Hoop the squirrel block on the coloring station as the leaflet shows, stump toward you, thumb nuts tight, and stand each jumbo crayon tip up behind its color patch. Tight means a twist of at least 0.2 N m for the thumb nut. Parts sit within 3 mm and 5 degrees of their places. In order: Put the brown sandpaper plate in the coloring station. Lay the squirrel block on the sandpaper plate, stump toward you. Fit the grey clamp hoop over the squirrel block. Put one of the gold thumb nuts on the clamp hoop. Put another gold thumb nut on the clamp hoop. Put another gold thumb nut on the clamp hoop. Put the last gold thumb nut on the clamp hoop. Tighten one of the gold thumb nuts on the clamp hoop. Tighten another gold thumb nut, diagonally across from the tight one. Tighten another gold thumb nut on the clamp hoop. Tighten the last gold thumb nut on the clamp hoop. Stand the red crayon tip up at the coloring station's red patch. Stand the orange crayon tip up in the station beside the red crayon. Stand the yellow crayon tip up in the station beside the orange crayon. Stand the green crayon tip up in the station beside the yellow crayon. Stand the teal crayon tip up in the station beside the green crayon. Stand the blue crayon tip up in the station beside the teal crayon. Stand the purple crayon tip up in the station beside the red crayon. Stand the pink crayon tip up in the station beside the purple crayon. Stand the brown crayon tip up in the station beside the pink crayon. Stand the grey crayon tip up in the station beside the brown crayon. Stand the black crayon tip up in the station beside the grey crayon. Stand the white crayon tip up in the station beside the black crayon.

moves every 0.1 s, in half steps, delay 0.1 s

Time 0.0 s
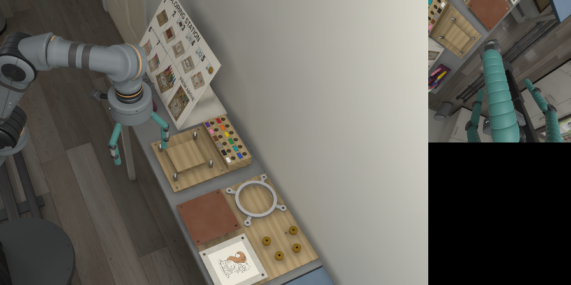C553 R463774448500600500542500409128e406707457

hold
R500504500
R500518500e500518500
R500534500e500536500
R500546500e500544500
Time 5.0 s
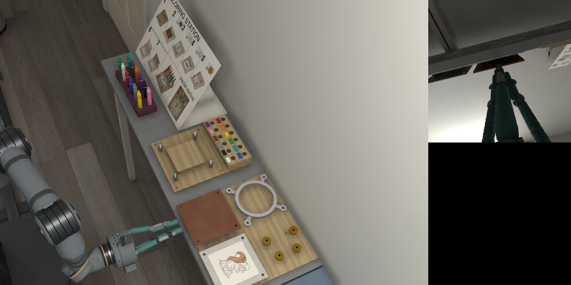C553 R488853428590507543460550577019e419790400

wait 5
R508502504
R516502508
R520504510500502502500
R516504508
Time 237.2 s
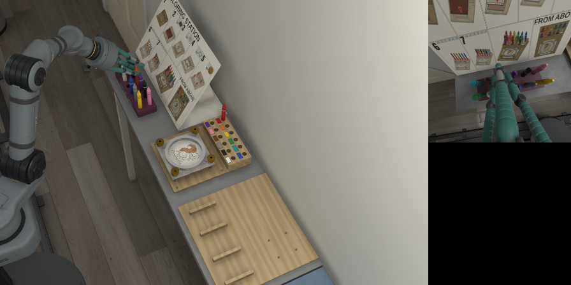C553 R449836575561572532572466440025e385763499

hold
R500500500500500500487
hold
hold
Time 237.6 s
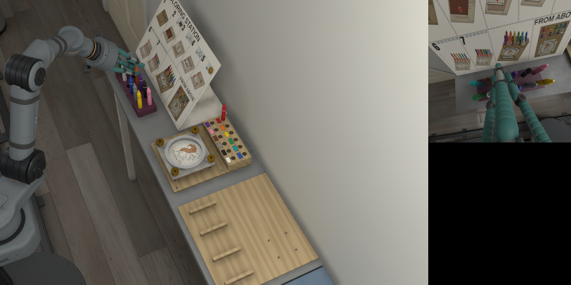C553 R449836575561572532572466440025e385763499

hold
hold
hold
R500498500500500500494
R500482500
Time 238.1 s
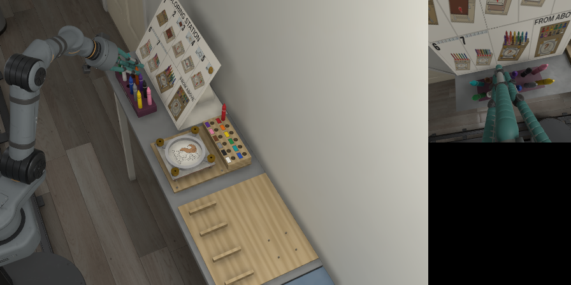C553 R449836575561572532572466440017e385763499

R500464500
R504450500
R514442497
R540438488
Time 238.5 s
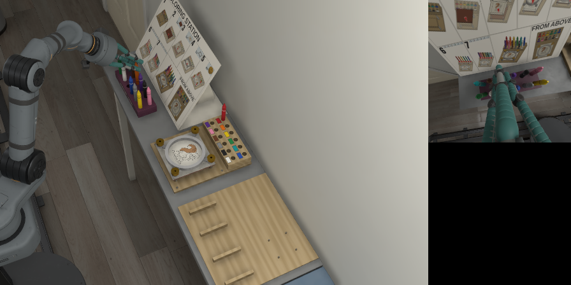C553 R450829575561572532572466440016e385762497

R565438477
R579444461
R582448447
R577454433500502498500
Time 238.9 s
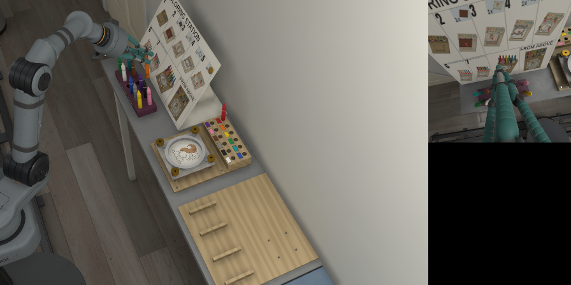C553 R462816570561572532572466440016e391762493

R573462425
R571468421
R571474417500502500500
R571482413
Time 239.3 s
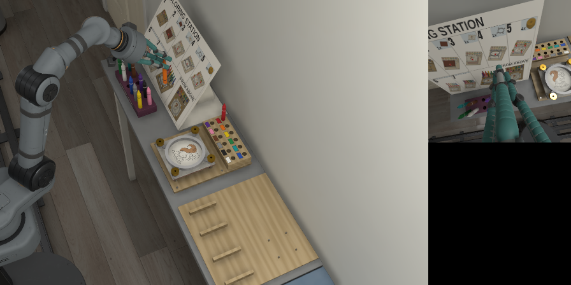C553 R478807554562572532571465439016e398760483

R571488415
R575496417
R581502423500502500500
R588512435
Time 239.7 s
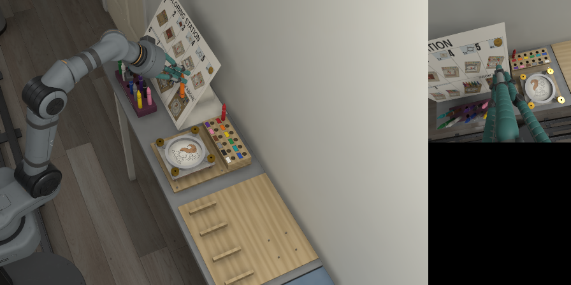C553 R493805535562572531571465439016e405759472

R592524448
R595538466500502498500
R595548482
R586558501
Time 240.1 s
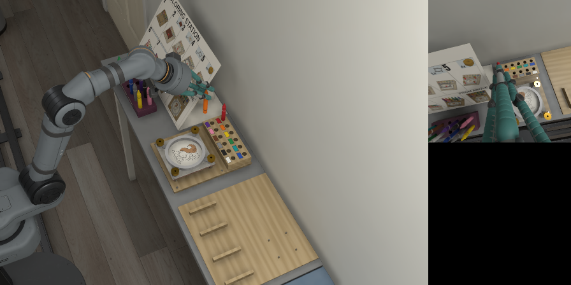C553 R513810524562572530570465438016e418763469

R572564511
R549554514
R526538511
R508518506
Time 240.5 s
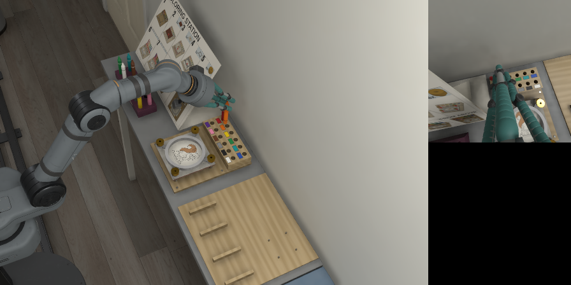C553 R529822524562572530570465438016e432771473

hold
R498500502
hold
hold
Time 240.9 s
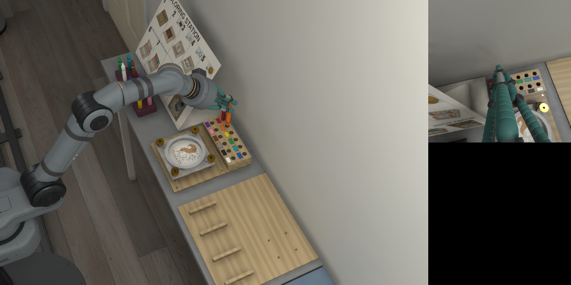C553 R530825525563572530570465437016e432772473

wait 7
R500502500
R500506502
R498510502
R498510502
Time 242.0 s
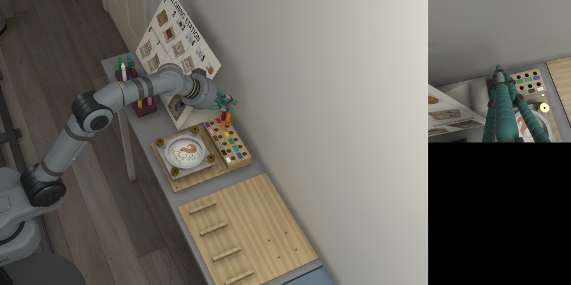C553 R530826525563572530570465437016e432772473

R498510500
R500510500
R500512500
R500512500
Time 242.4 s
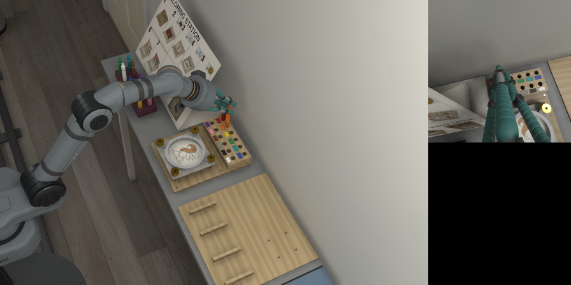C553 R529828526563572530570465437016e432772474

R500510500
R500510500
R500512500
R500512500
